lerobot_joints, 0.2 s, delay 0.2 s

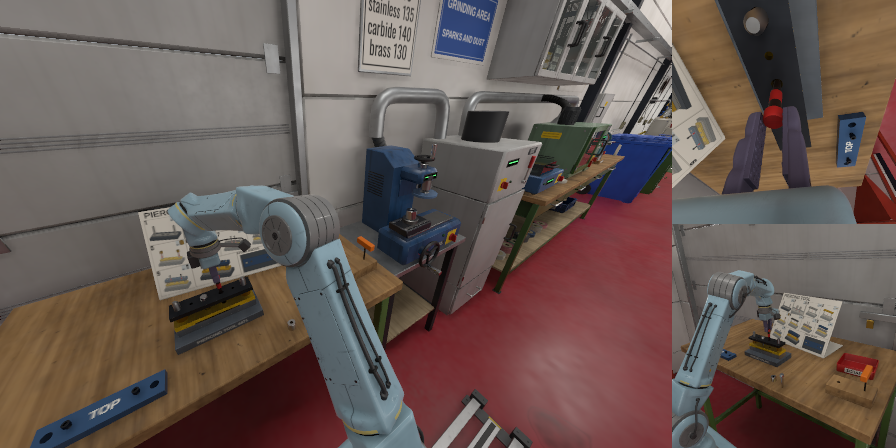R joints 1 31 27 79 -39 86 -89, 591 145 163, 1 0 -100, -100 0 -1, 16. Torso joints 450. Base. Camera 15 134 585, 73 -49 -48, -56 -83 0
{"j1.pos": 1.4, "j2.pos": 30.7, "j3.pos": 27.0, "j4.pos": 79.3, "j5.pos": -39.4, "j6.pos": 86.2, "j7.pos": -88.6, "grip.pos": 23, "t1.pos": 449.9, "forward.pos": 0.0, "left.pos": 0.0, "turn_left.pos": 0.0}

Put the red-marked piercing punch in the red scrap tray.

{"j1.pos": 2.9, "j2.pos": 29.8, "j3.pos": 24.2, "j4.pos": 69.6, "j5.pos": -46.2, "j6.pos": 100.6, "j7.pos": -101.2, "grip.pos": 0, "t1.pos": 449.8, "forward.pos": 0.0, "left.pos": 0.0, "turn_left.pos": 0.0}
